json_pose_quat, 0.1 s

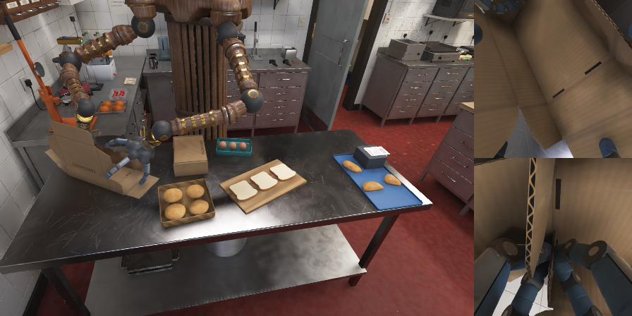R 707 -328 919, 41 -14 -90, 72 66 22, 2, tips 0 -12 178, 10 1 177, 0 10 177, -10 -3 176. L 707 -47 980, 13 -71 -70, -98 0 -18, 195, tips 0 115 174, 110 0 176, 0 -110 177, -111 0 176. Base. Camera 1481 673 1723, -78 -19 -59, -26 96 4
{"right": {"position": [0.707, -0.328, 0.919], "rotation": [0.219, 0.412, 0.884, 0.021], "gripper": 0.002, "thumb": [0.000, -0.012, 0.178], "index": [0.010, 0.001, 0.177], "middle": [0.000, 0.010, 0.177], "ring": [-0.010, -0.003, 0.176]}, "left": {"position": [0.707, -0.047, 0.980], "rotation": [0.209, 0.628, -0.674, 0.328], "gripper": 0.195, "thumb": [0.000, 0.115, 0.174], "index": [0.110, 0.000, 0.176], "middle": [0.000, -0.110, 0.177], "ring": [-0.111, 0.000, 0.176]}, "base": [0.000, 0.000, 0.000]}

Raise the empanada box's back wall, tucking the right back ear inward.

{"right": {"position": [0.707, -0.329, 0.913], "rotation": [0.213, 0.413, 0.885, 0.018], "gripper": 0.000, "thumb": [0.000, 0.009, 0.163], "index": [-0.020, 0.000, 0.155], "middle": [0.000, -0.020, 0.155], "ring": [0.019, 0.000, 0.154]}, "left": {"position": [0.706, -0.062, 0.978], "rotation": [0.197, 0.630, -0.666, 0.350], "thumb": [0.000, 0.115, 0.176], "index": [0.113, 0.000, 0.177], "middle": [0.000, -0.113, 0.177], "ring": [-0.113, 0.000, 0.177]}}
